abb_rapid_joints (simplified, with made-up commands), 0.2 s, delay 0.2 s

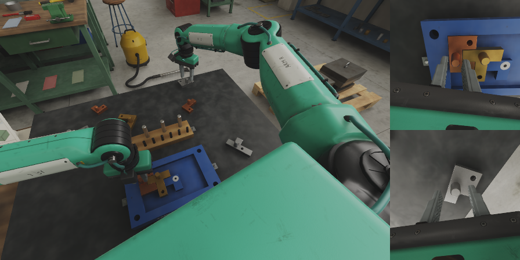R joints 92 30 -113 44 -73 75 -108, 788 -381 52, 1 0 -100, 87 49 1, 45. L joints 80 21 -92 126 -101 91 86, 371 12 76, 0 0 -100, -33 -94 0, 24. Torso joints 649. Base. Camera 121 -39 572, 52 -31 -79, -50 -86 0
T_ROB_R: MoveAbsJ [91.5,30.0,-113.2,43.9,-72.5,75.0,-107.8], v10, fine, tool0;
T_ROB_R: g_MoveTo 44.9;
T_ROB_L: MoveAbsJ [80.5,21.0,-92.2,126.2,-100.6,91.0,85.9], v10, fine, tool0;
T_ROB_L: g_MoveTo 23.9;
Set_torso [648.5];
Set_base [0.0,0.0,0.0];

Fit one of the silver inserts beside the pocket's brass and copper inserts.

T_ROB_R: MoveAbsJ [89.8,29.4,-113.0,42.7,-72.6,73.9,-108.4], v40, fine, tool0;
T_ROB_R: g_MoveTo 26.0;
T_ROB_L: MoveAbsJ [83.8,26.0,-88.4,125.5,-95.2,92.7,79.8], v200, fine, tool0;
T_ROB_L: g_MoveTo 47.2;
Set_base [0.0,0.1,0.0];
